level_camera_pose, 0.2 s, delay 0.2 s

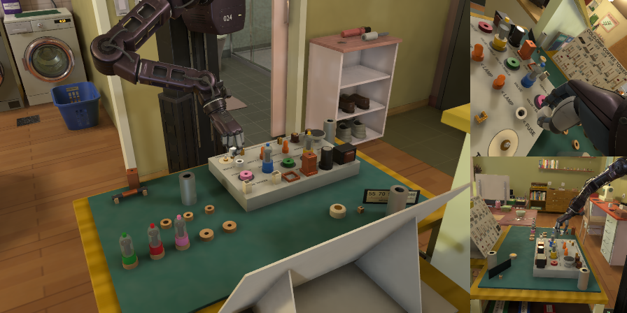R -25 522 974, 0 100 -1, 66 -1 -75, 16, tips 13 24 104, 20 52 106, 5 52 105, -8 35 49, -18 35 44. Base. Camera 640, -2 49 87, 100 4 0
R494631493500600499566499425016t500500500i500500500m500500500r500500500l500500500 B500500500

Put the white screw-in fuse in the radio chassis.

R498633499501600500573499432001t501504499i499496499m500498499r499501500
